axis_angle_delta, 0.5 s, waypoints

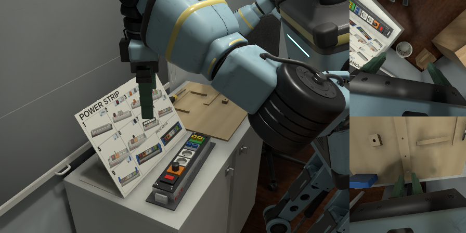R 244 -652 71, 0 0 -100, 91 -42 0, 20. L 509 263 459, 0 0 -100, 0 100 0, 110. Base. Camera 457 838 753, 1 -86 -51, -100 1 -2

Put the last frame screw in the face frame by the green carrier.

right position: -0.1 0.0 -4.4; rotation: -0.89 -0.43 -0.16 0.1
left position: 0.0 0.0 0.0
base: 0.0 0.0 0.0
